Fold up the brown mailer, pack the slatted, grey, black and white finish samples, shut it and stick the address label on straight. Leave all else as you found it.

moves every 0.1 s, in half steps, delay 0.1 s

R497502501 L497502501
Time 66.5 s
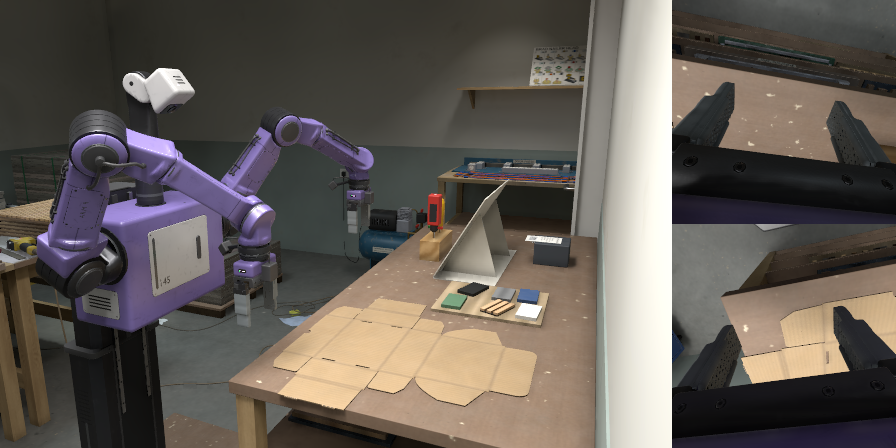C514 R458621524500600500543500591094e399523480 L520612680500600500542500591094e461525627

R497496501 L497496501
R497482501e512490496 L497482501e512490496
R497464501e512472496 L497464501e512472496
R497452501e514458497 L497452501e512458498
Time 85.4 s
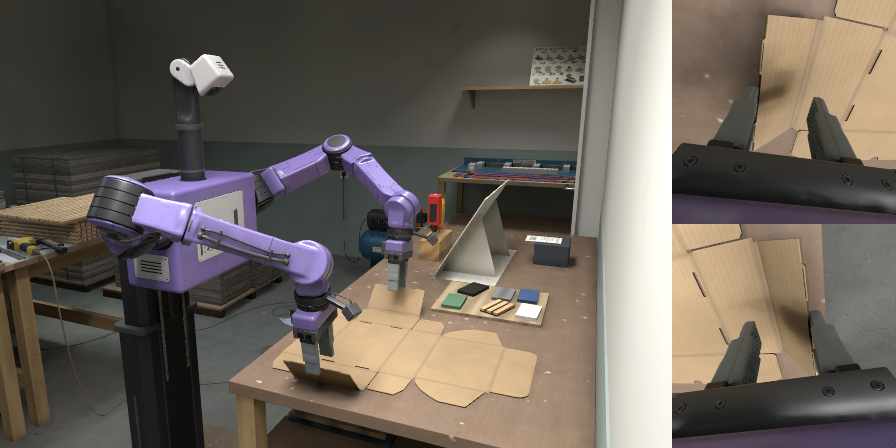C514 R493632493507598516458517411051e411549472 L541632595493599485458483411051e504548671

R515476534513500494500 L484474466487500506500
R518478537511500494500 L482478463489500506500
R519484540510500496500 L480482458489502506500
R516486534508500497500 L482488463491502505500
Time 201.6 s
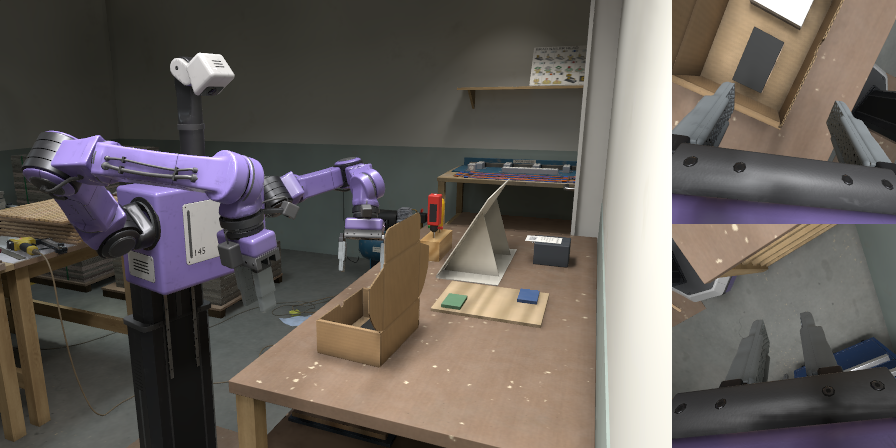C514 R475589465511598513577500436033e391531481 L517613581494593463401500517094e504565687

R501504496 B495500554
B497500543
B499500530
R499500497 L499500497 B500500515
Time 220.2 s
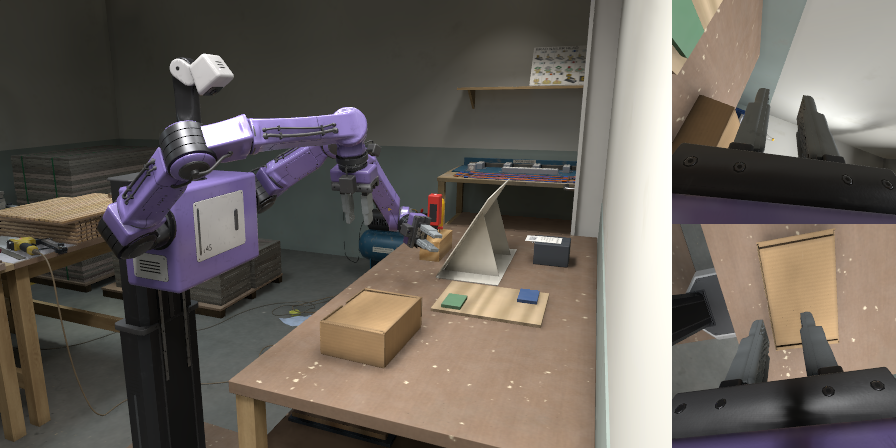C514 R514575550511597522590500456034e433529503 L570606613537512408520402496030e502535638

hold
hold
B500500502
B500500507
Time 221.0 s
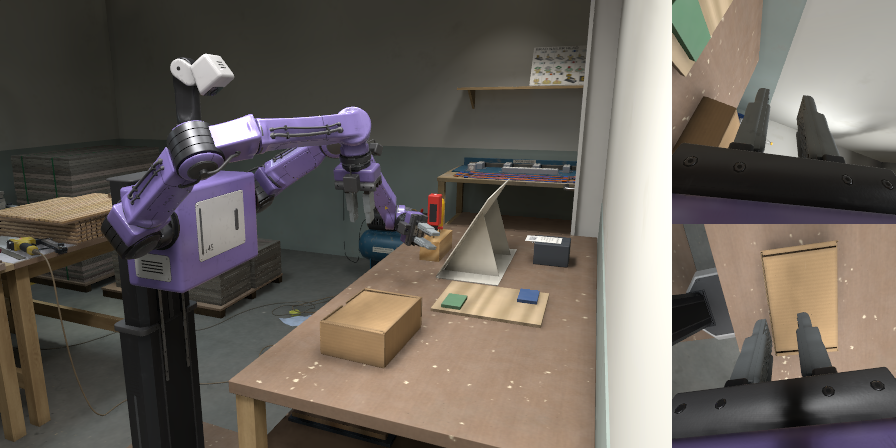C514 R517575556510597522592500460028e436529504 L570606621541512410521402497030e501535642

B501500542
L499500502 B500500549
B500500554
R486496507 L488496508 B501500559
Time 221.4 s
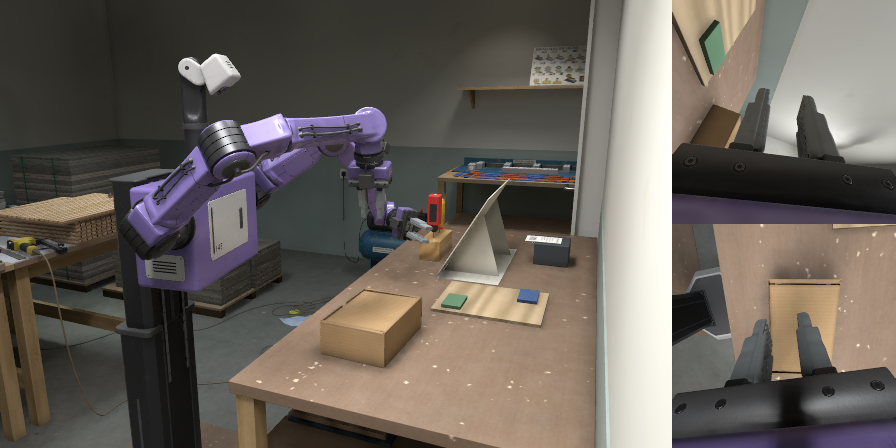C514 R525576573506597524597500474028e451528511 L567607645554512417522402500030e493534658

L484494509 B502500564
B502500568
R490500503 B502500572
L495500502500498500500 B502500576
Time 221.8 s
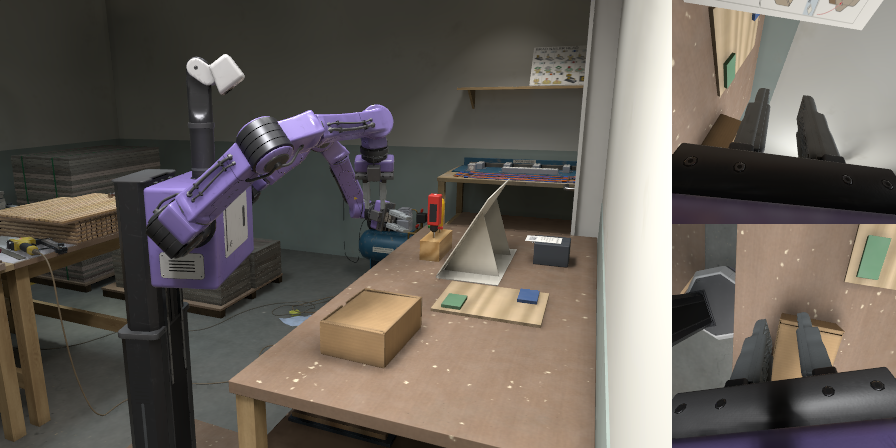C514 R526575595503597524600500491028e462528518 L556606673567512427521402504030e483533671

B502501579
B503501582
B503501584
B503501585
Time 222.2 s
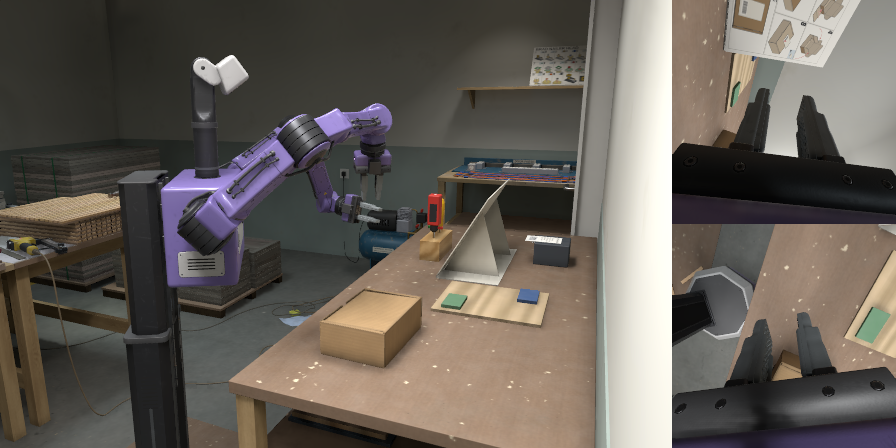C514 R524575629496597524598500518028e484527540 L531606712585512448519402509030e459533692

B502501586
B502501587
B502501587
B502501586
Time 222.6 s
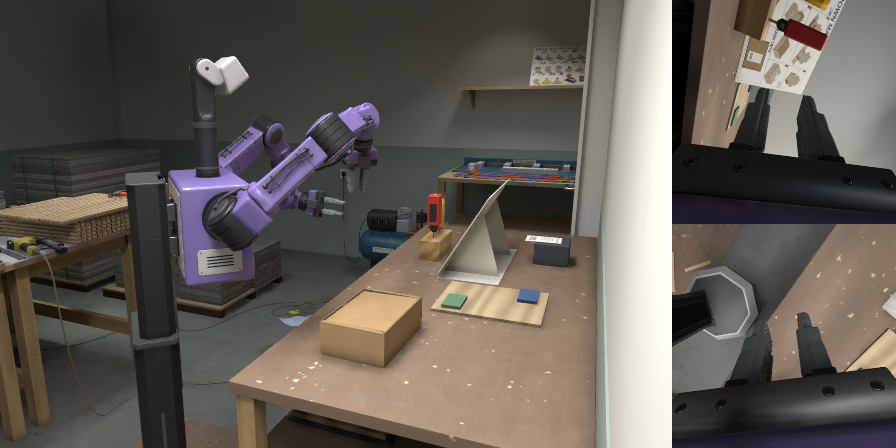C514 R512575659490597522591499542028e498528564 L498605741595511472516402514030e435533704

L504504501 B501501584
R513506505499500502500 B501501582
B502501582
R506504502 B501501581
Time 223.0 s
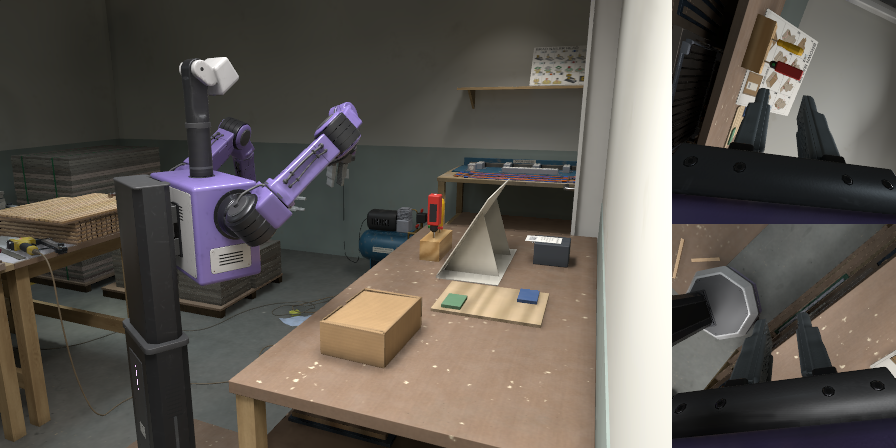C514 R497576684485597519578500562028e504529590 L464606761599512495513402517030e412535710

B501501576
B500501571
B501501566
L505498498 B501501560
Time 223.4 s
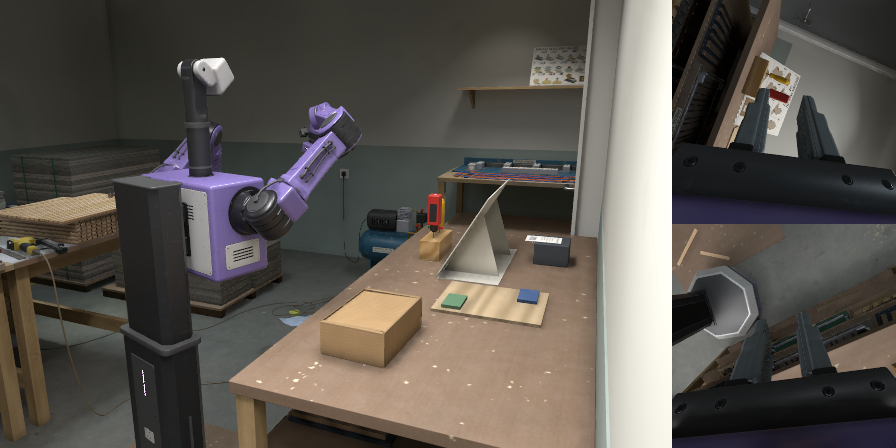C514 R476575702481597515563500578028e504529612 L427606770598511516508402519030e388535709

R506502500 B502501554
B502501547
B502501541
B501501535
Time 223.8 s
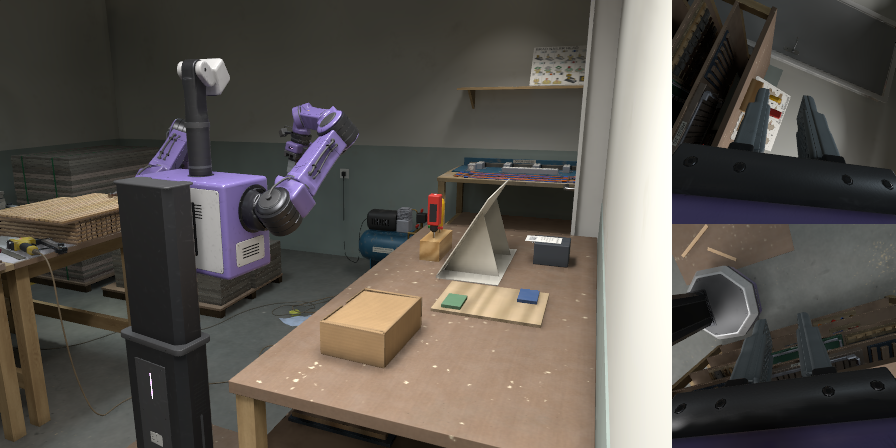C514 R462575712479597512551500586028e502529627 L403606773595512530506402520030e373535707

L503500499 B500501529
B500501522
R503500499 L504500500 B500501515
R503500499 L504500500500502500500 B500501508
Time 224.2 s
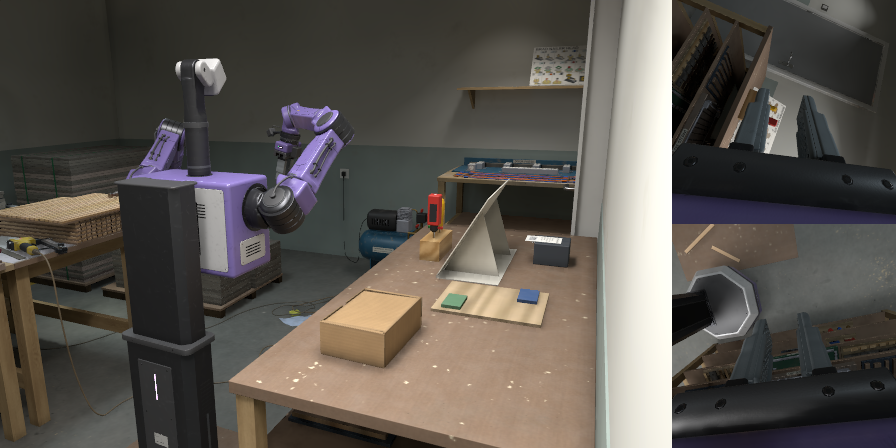C514 R454575716478597511545500589028e500529634 L392606772592512537504402521030e366535705

hold
hold
hold
hold
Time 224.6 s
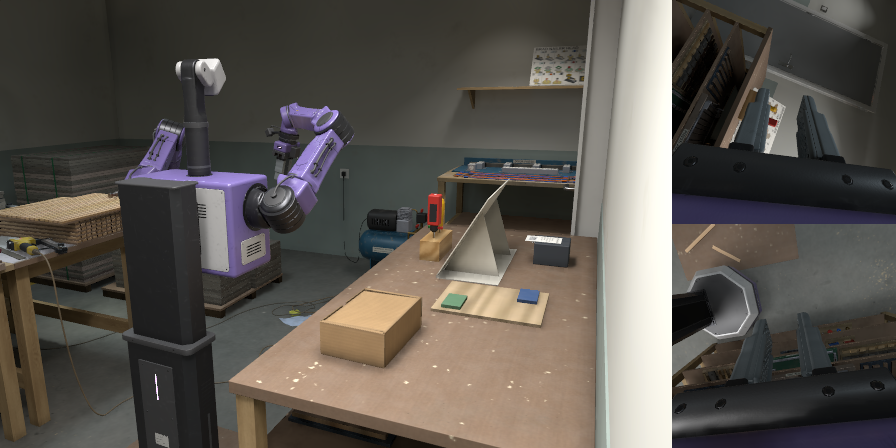C514 R454575716478597511545500590028e500529634 L392606772592512536504402521030e366535704

hold
B501500500
B505500500
B511500500
B517500499
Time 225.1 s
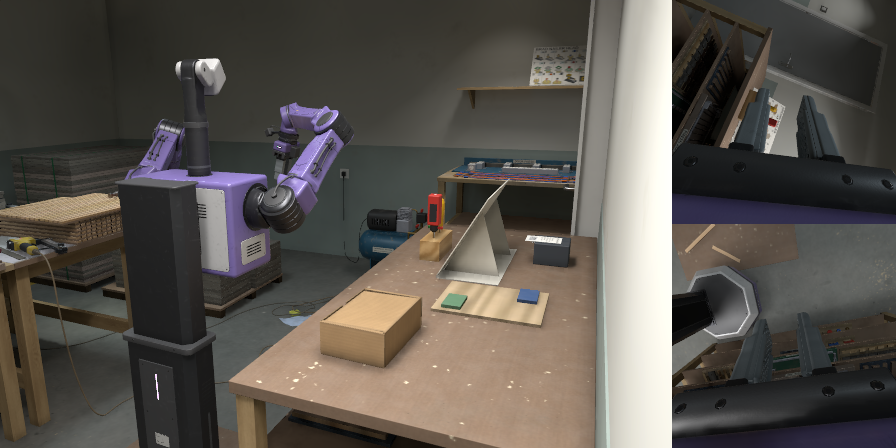C514 R453575717478597511544500590028e501529635 L391606773592512537504402520030e366535705

B523500496
B529500494
B534499493
B539499493
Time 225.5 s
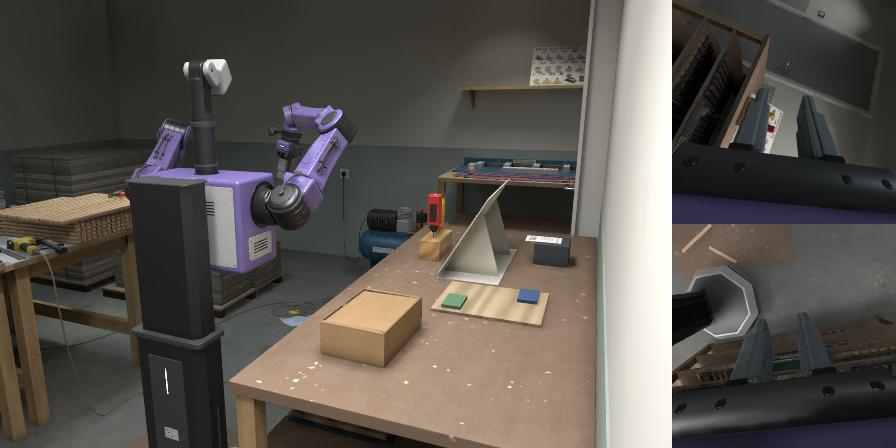C514 R457575727478597511543500590028e506529648 L394606782592512538504402521030e370535716

B544499494
B549499496
B553499497
B557499498
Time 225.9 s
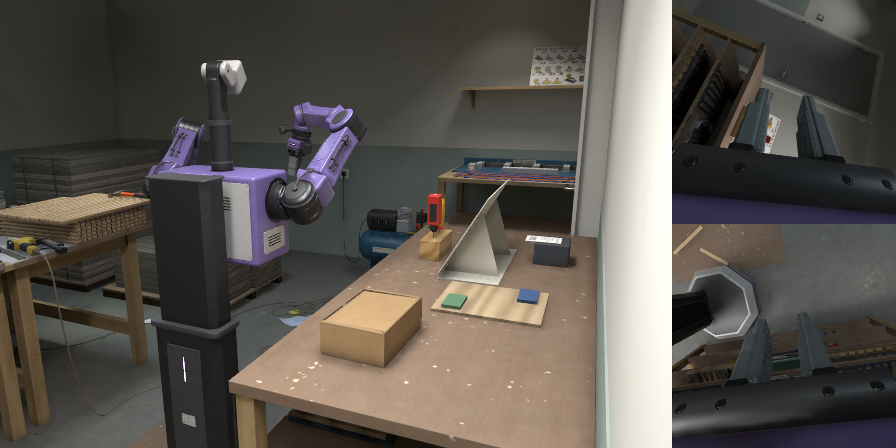C514 R465575744478597511543500590028e515529666 L403606800592512538504402521030e379535734

B561498499
B564498500
B567499502
B570499504
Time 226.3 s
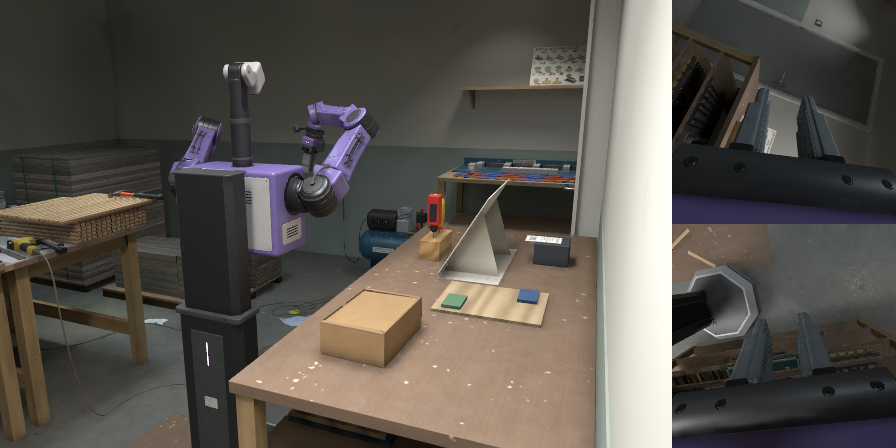C514 R477575768478597511543500590028e527529690 L415606823592512538504402521030e391535759

B572499504
B574499504
B575499505
B576499505
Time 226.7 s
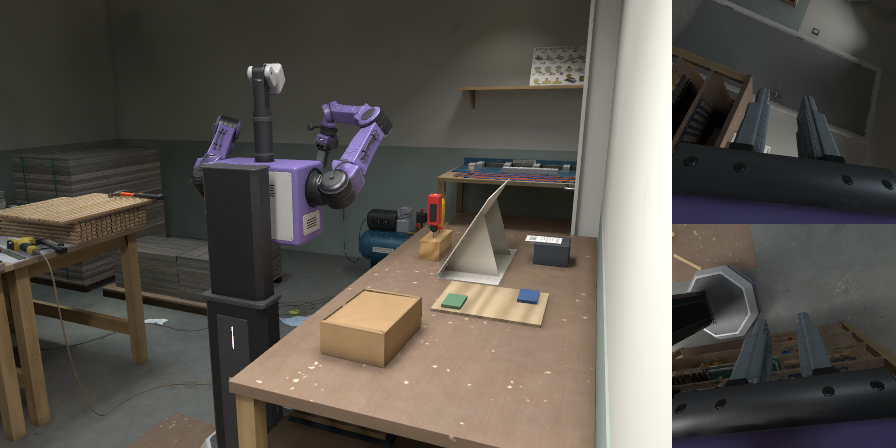C514 R488575793478597510543500590028e537529711 L425606848592512538504402521030e401535779

B576499505
B576500505
B575500505
B574500504
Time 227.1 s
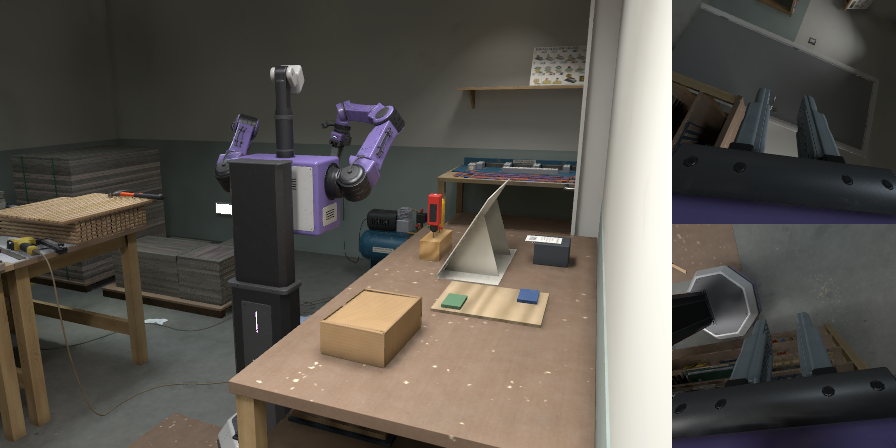C514 R501575822478597510542500591028e550529741 L438606877591512539504402521030e414535808

B572500503
B570500504
B568500503
B566500503
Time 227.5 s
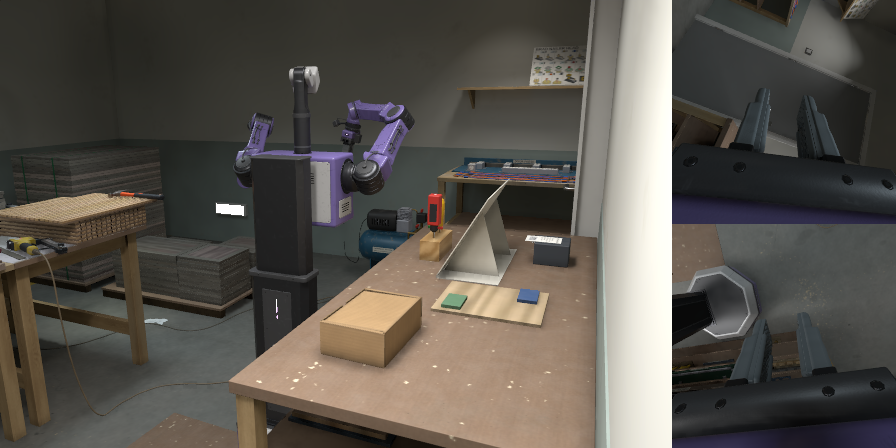C514 R515575854478597510541500591028e566529777 L450606908591512540503402521030e428535842

B562500503
B558500503
B555500502
B551500502
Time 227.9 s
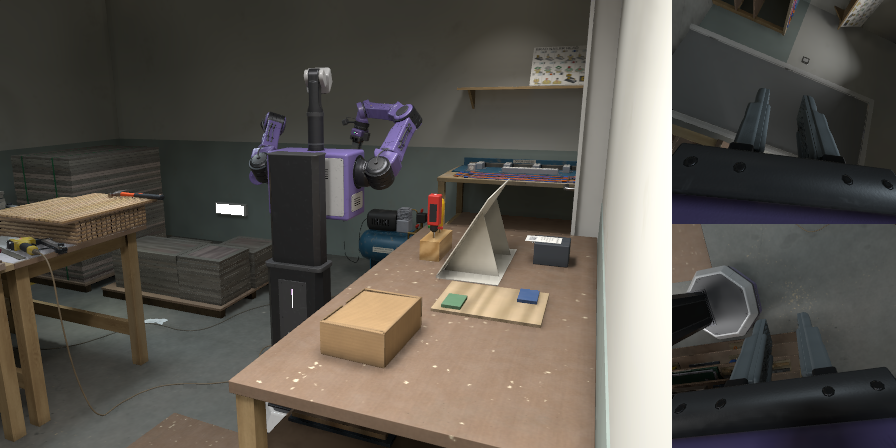C514 R524576878478597510540500591028e576529801 L460606932591512540503402521030e438535865

B546500502
B540500502
B535500502
B530500501
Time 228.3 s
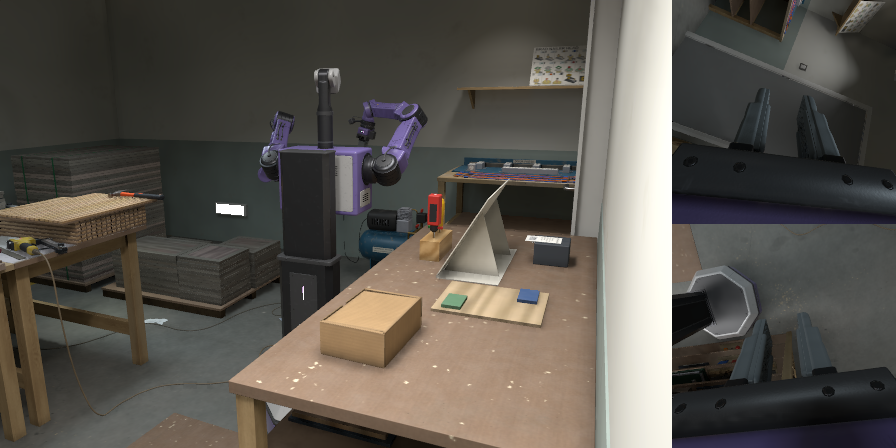C514 R531576894478597510540500592028e581529814 L466606947590512541503402521030e443535878

B525500501
B519500501
B513500500
B508500499
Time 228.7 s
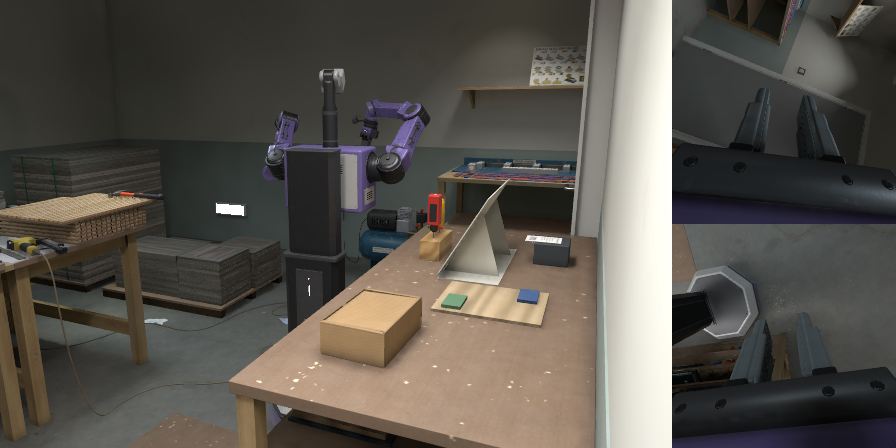C514 R535576905478597509539500592028e586529826 L470606958590512541503402521030e448535888

B503500498
B500500494
B499500488
B500500481
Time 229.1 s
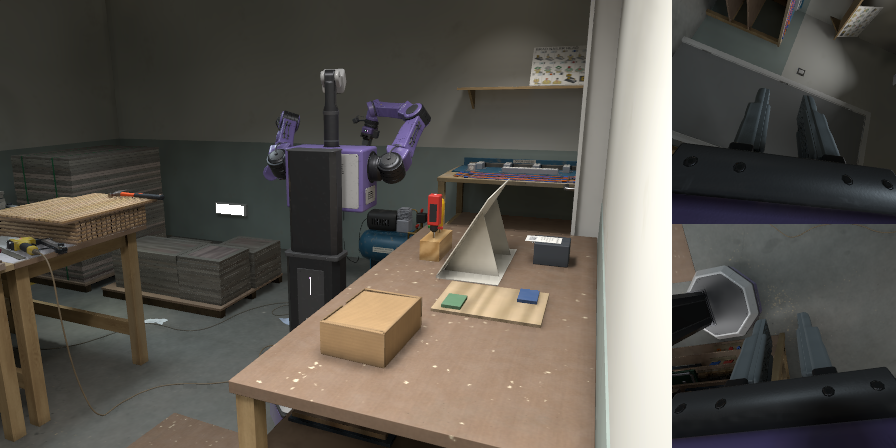C514 R536575905478597510540500592028e587529825 L471606958591512541503402521030e449535890

B500500475
L504500501 B500500469
R503500499 L504500500 B500500464
B500500459
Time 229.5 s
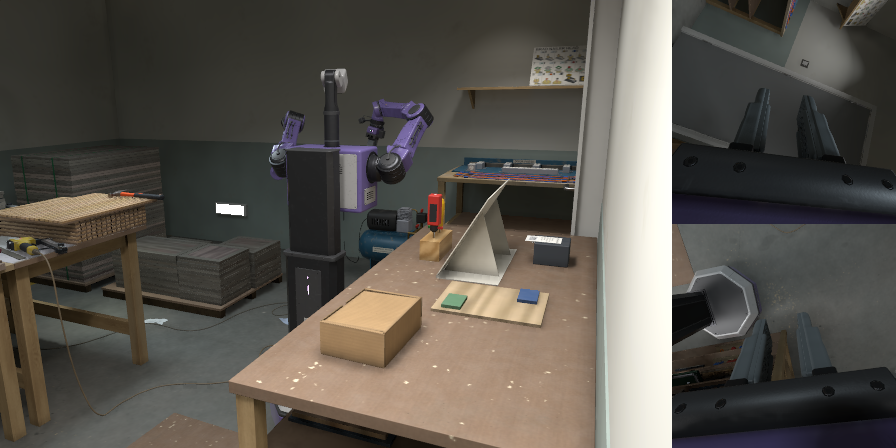C514 R545575902479597511547500588028e590529817 L485606960593512534505402521030e458535893

B500500454
R503500499 B500500448
B500500443
B500500439
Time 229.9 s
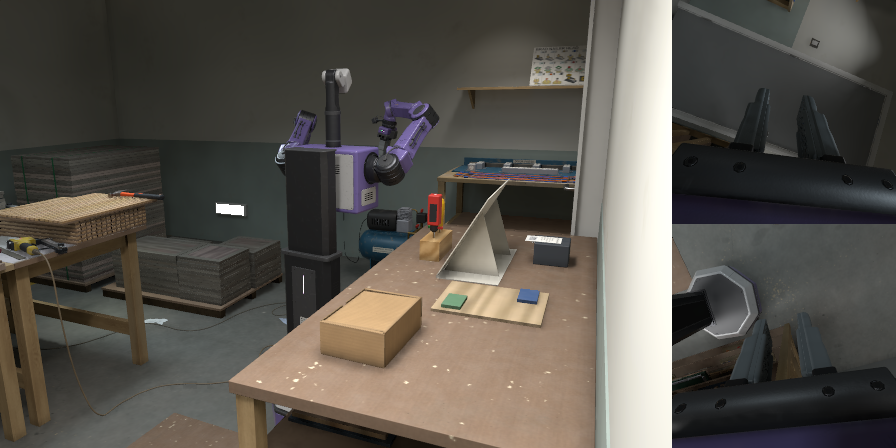C514 R558575894480597514557500582028e592529806 L506606959597512522507402520030e470535896

L503498499 B500500435
B500500430
B500500426
B500500424
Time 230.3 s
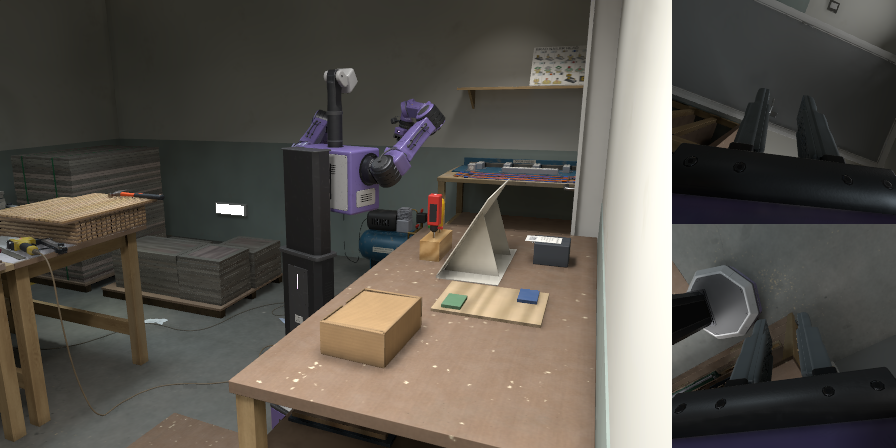C514 R580575877484597518574500567028e594529781 L543606952599512500511402518030e497535898

B500500421
R501498498 B500500418
B500500416
L501500498 B500500415
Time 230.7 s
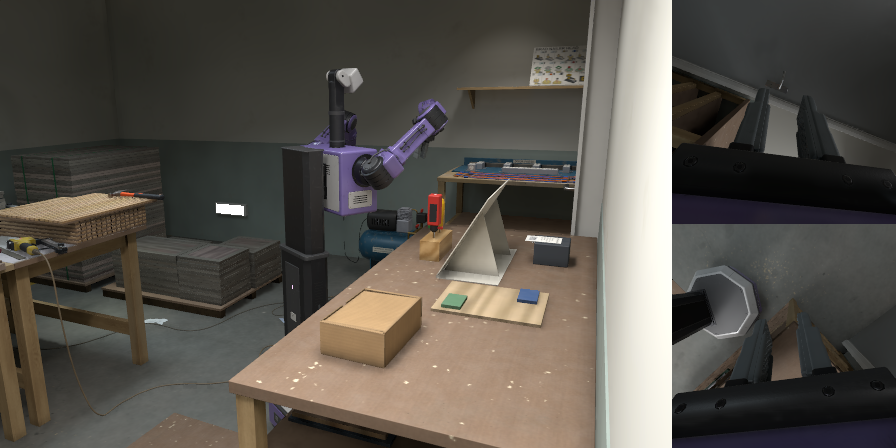C514 R599575854488597521588500548028e589529757 L580606936597512477515402515030e523535894

R499500497 B500500413
B499499412
B499499412
B500499412
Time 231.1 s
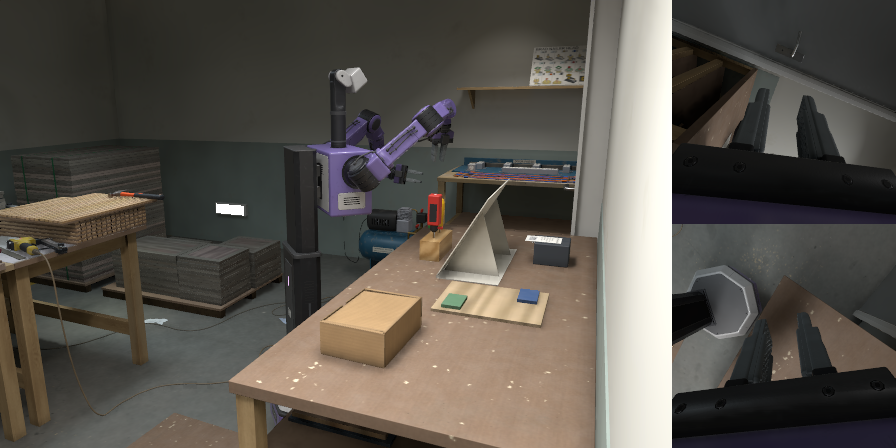C514 R611575829493597523596500528028e582529739 L611606912589512456518402511030e543535886

L498498499 B500499412
B500499413
B500499415
B500499417
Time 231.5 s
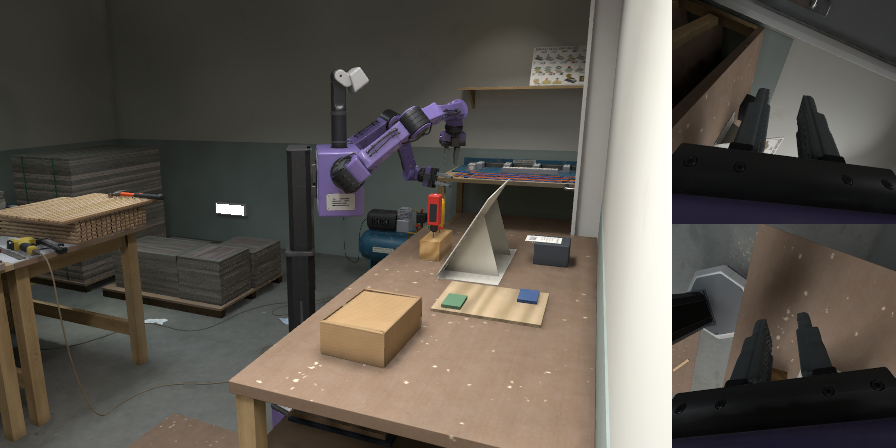C514 R618575793500597524600500499028e562529713 L642606873573512433520402505030e571535865

B500499420
B500499423
B499499426
B499499429
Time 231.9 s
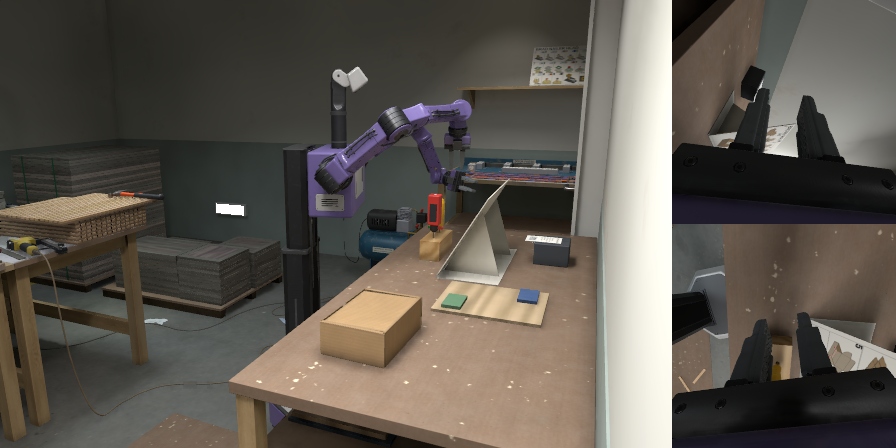C514 R615575763506597524597500476028e543529699 L658606836555512417521402500030e587535845

B500499432
B500499437
R502500501 L499500502 B499499442
B499499447
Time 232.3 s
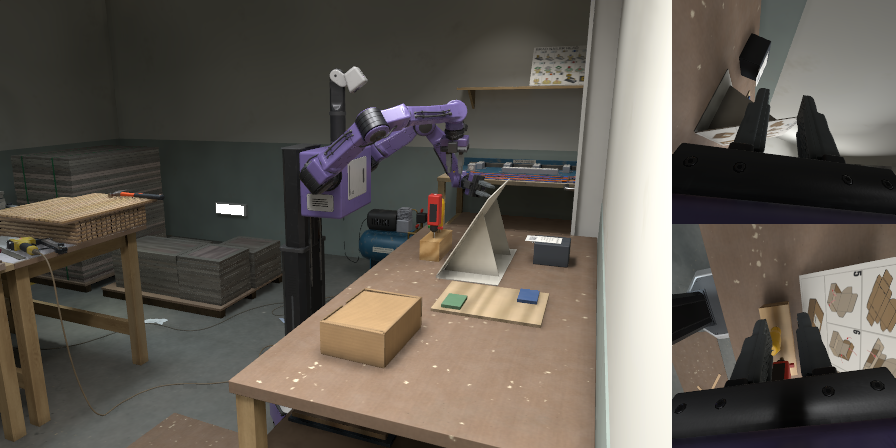C514 R608575740510597522590500457028e525529691 L664606803538512408521402496030e596535826

B500499452
B500499457
B499499463
L501500503 B499499469
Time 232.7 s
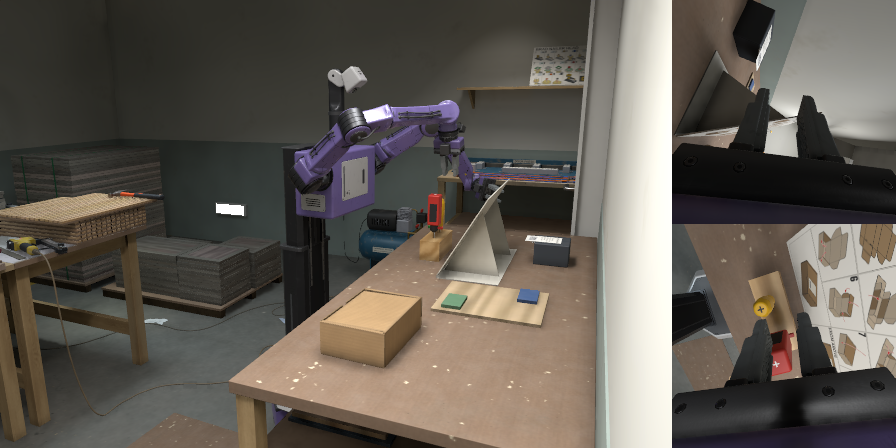C514 R601575724513597520584500445028e512529688 L664606779525512404520402493030e600535812

B500499474
B500499480
R501500503 B499499487
L501500503 B499499494
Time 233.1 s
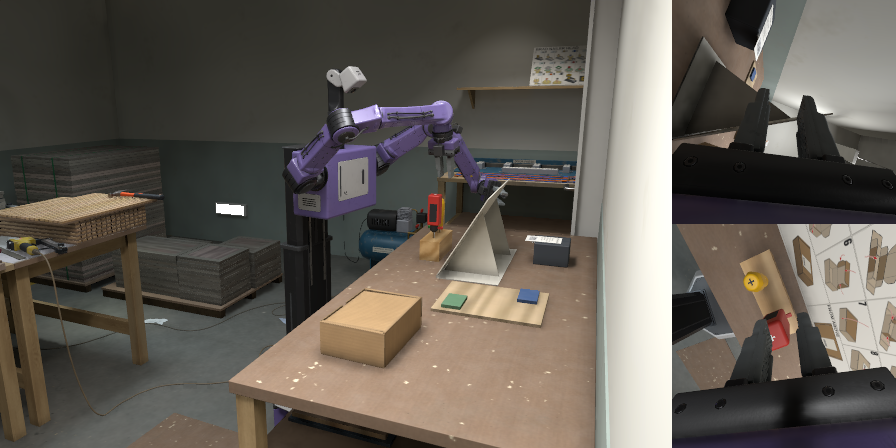C514 R596575717515597519580500439028e506529687 L663606767518512402519402492030e601535806

hold
hold
hold
hold
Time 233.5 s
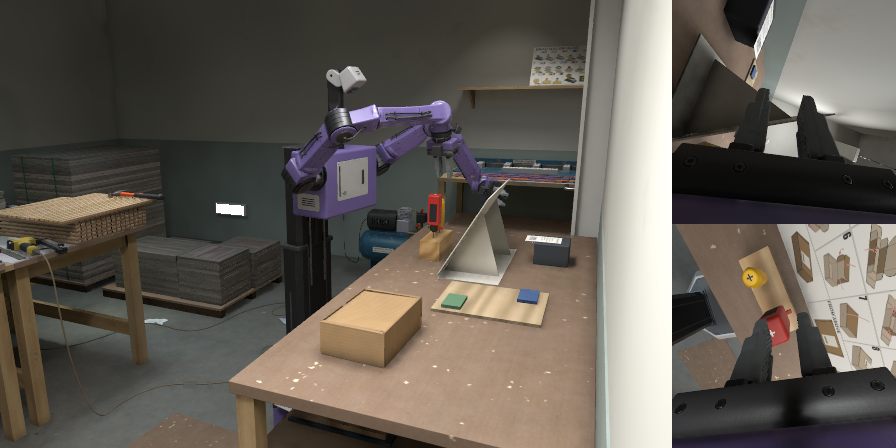C514 R596575717515597519579500439028e506529687 L663606767518512402519402492030e601535805

L504506480 B500500500
L508514458499502497500
L513526428
L517534408500504496500
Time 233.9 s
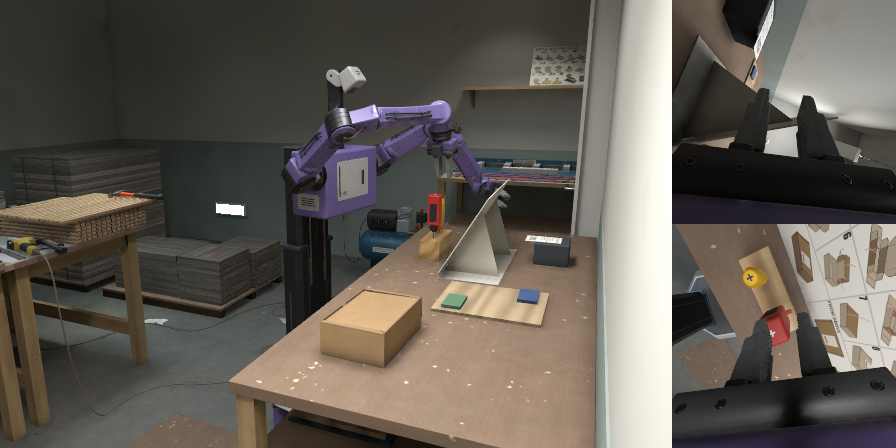C514 R595575717515597519579500439028e506529687 L664608761517511402518402492030e602538802

L518538395500504496500
L517538391498502495500
L516536388498502495500
L516534390498500495500
